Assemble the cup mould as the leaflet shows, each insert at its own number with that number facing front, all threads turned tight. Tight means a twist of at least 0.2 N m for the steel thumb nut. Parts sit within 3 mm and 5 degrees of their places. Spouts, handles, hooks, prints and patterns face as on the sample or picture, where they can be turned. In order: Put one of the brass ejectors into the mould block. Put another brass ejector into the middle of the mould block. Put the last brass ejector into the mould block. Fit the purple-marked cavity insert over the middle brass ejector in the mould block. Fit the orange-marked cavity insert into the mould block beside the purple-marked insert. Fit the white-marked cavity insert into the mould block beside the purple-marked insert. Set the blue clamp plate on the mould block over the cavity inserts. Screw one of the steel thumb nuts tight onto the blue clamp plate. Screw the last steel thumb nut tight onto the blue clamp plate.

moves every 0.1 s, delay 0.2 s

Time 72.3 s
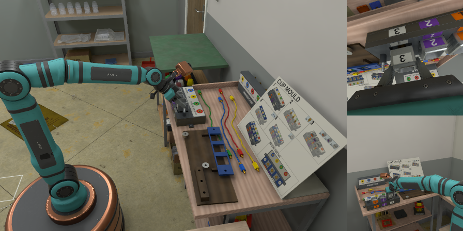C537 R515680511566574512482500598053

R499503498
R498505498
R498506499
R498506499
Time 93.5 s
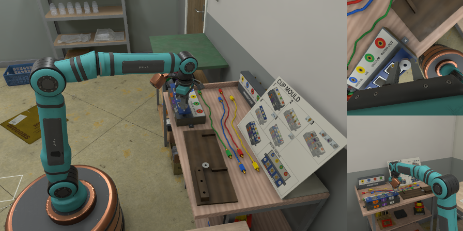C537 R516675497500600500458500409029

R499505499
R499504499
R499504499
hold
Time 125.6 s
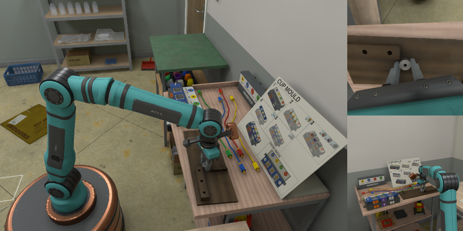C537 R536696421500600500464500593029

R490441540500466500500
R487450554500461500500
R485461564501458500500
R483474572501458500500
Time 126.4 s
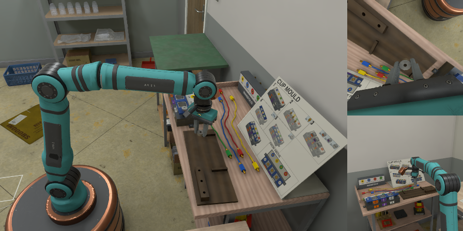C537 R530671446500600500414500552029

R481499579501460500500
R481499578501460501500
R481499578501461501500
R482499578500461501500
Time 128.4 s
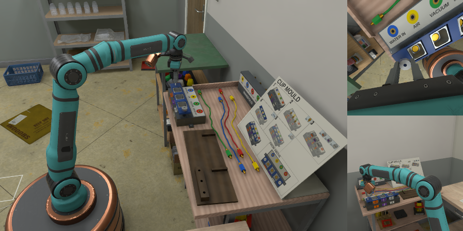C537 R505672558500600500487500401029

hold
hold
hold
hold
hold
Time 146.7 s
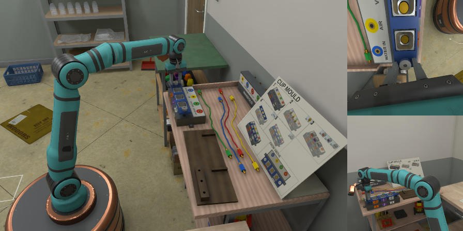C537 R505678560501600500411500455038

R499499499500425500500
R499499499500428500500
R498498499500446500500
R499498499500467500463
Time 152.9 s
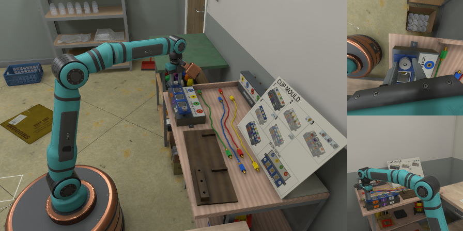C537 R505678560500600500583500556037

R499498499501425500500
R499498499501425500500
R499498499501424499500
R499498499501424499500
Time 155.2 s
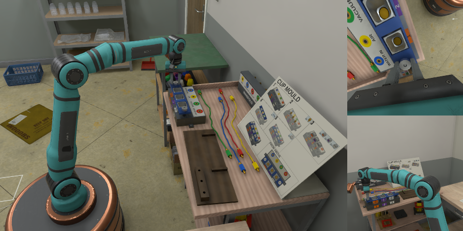C537 R505678560500600500400500509029

R499499499501580500500
R500499499501581500500
R500499499501581500500
R500499499501581500500
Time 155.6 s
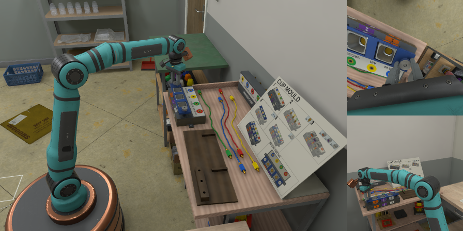C537 R505678560500600500435500576029

R500499499500581500500
R500499498500581500500
R500499498500578500500
R500499498500563500500
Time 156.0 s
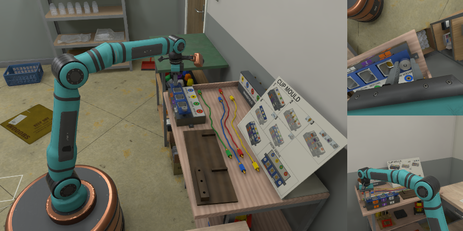C537 R505678560500600500512500599029

R500499498500545500500
R500499498500530500500
R500499498500522500500
R500499498500519500500
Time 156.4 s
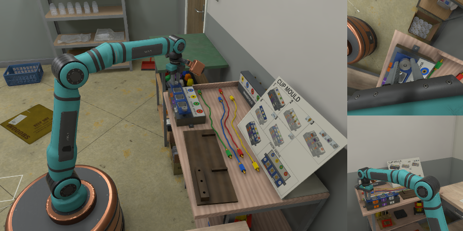C537 R505678560500600500572500569029

R500499497500518500500
R500498497500517500500
R500498497500517500500
R500498497500517500500
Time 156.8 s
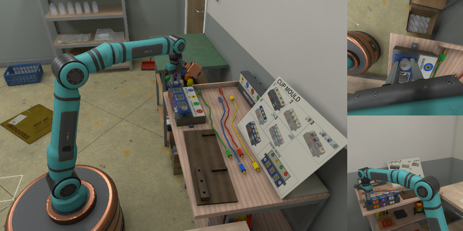C537 R505678560500600500585500552029

R500498497500517500500
R500498497500515500500
R499498497500512499500
R499498499500497500500
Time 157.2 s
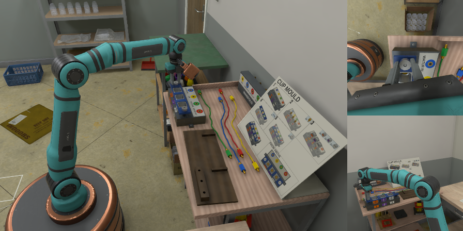C537 R505678560499600500592500538029

hold
hold
hold
hold
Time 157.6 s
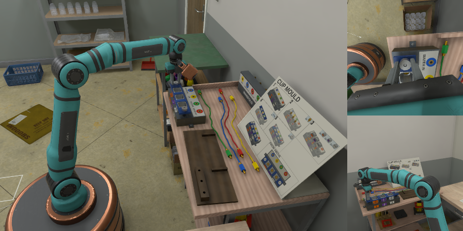C537 R505678560499600501594500534029

R499498499500502499500
R499498499500505499500
hold
hold
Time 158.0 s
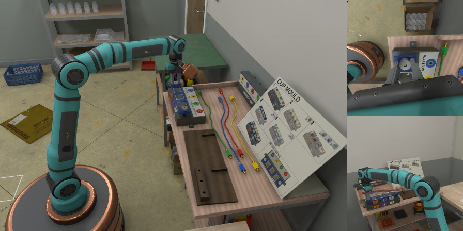C537 R505678560499600501593500537029

hold
hold
hold
R499498499500504500500
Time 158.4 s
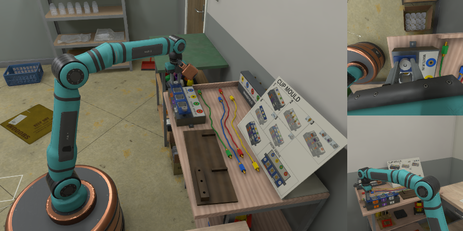C537 R505678560500600500594500534029

R499498499500507500500
hold
hold
hold
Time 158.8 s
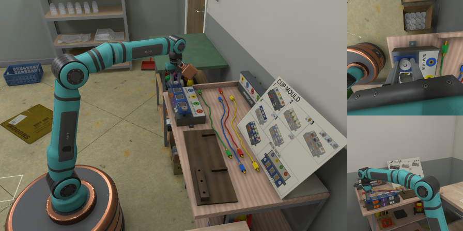C537 R505678560500600500595500531029

hold
hold
R499498499500502499518
hold
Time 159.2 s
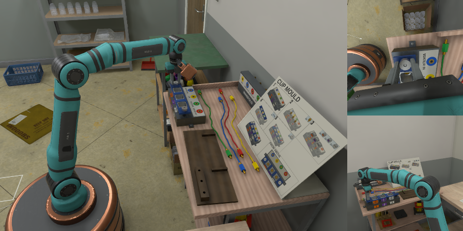C537 R505678560500600500596500529029

hold
hold
hold
hold
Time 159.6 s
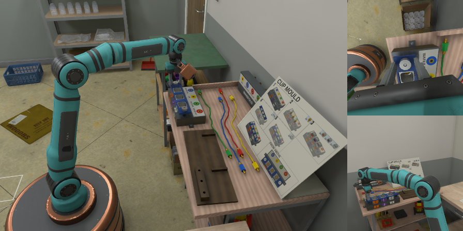C537 R505678560500600500596500528047

R499491498
R500484494500498501500
R502480479500493501500
R505482461500487501500
R508487443500481500500
R510491433500478500500
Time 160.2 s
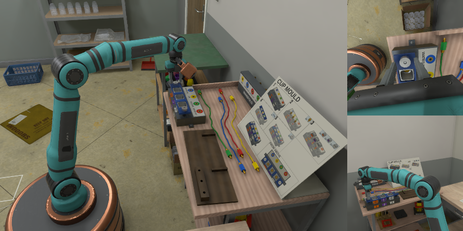C537 R505675559500600500596500529047

R511495427500476499500
R512497425500476499500
R511498424500476499500
R511498424500476500500
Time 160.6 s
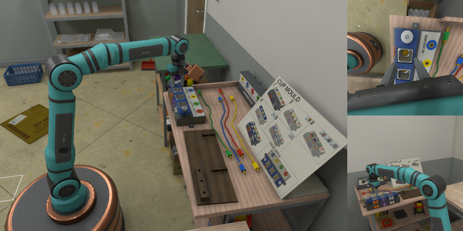C537 R508672542499600500588501548047

R511499424500476500500
R512502425500476500500
R511505429500477499500
R510509436500479499500
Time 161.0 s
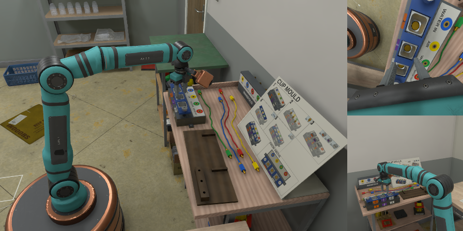C537 R512672519499600501573500568047

R506515453499484499500
R503517472
R500514487
hold
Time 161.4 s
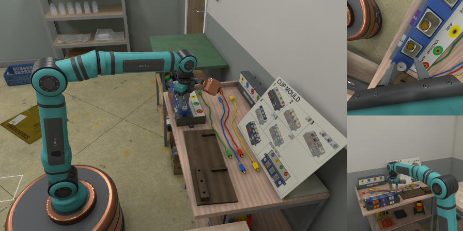C537 R516675500499600501556500583047

R500503498
hold
hold
R499499499500500500460
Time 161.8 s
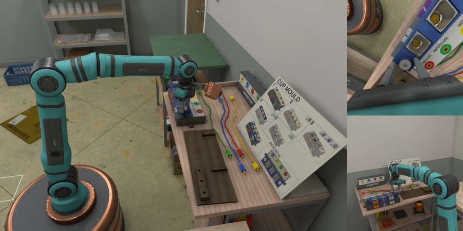C537 R516679497500600500553500585047

R498499499500500500460
R498499499500500500460
R499499499500500500490
R499499499500500500490
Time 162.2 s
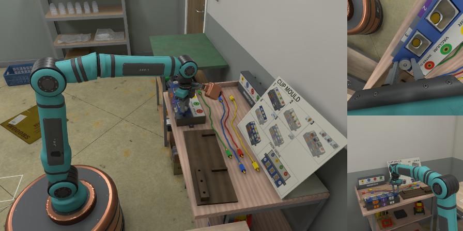C537 R516679497500600500553500585027

R499499499500500500490
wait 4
R498499499500505500500
R498499499500509500500
R498499499500514500500
R498499499500515500500
R499499500500516500500
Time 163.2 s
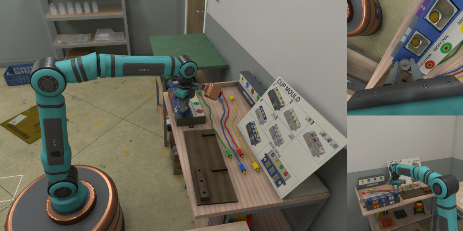C537 R516679497500600500556500583027

R499499500500516500500
R499499500500514500500
R499499500500511500500
R499499499500496500500
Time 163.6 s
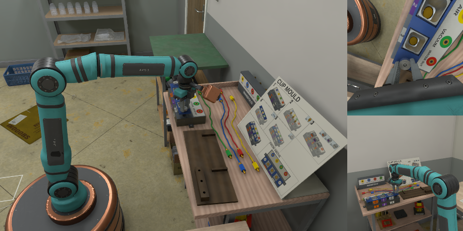C537 R516679497500600500568500573027

hold
hold
hold
R499499499500498500500
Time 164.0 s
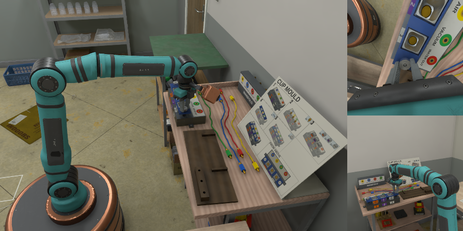C537 R516679497500600500569500572027

R499499499500500500500
R499499500500503500500
R499499500500505500500
hold
hold
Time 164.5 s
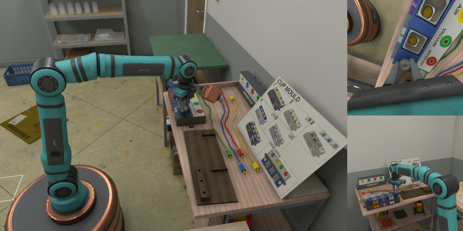C537 R516679497500600500568500574027

hold
hold
R499499499500500500500
hold
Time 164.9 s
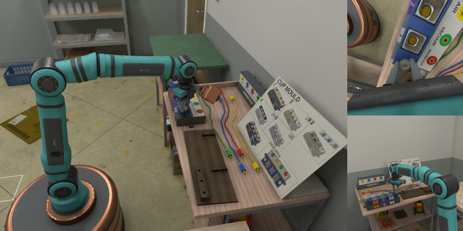C537 R516679497500600500570500571027

hold
hold
R499499500500499500519
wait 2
R499498499500500500500
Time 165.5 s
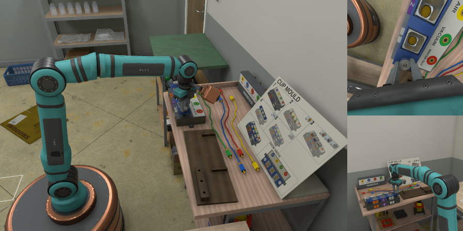C537 R516679497500600500570500571033

hold
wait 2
R499492499500501500500
R499484499
R497470499
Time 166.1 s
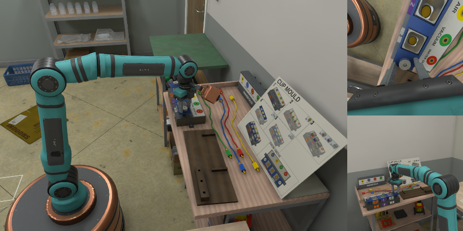C537 R516679497500600500570500571046

R495458498499498499524
R487450496498493498500
R478449493497488496500
R470455490496483495500
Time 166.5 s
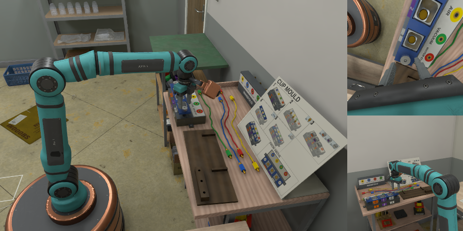C537 R515671497500600500570500572061

R466462489495481493500
R466469489496480493500
R469474490496482494500
R474480491497485495500
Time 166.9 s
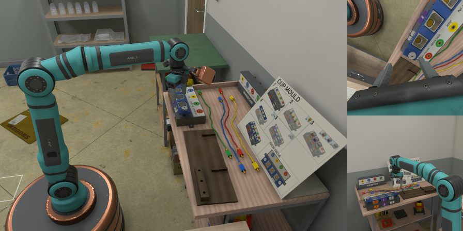C537 R508658494506600496557500582070

R481485493498489496500
R488491495
R493495498
hold
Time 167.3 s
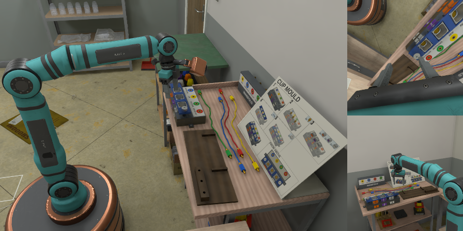C537 R500652492512599494544500590070

hold
hold
hold
hold
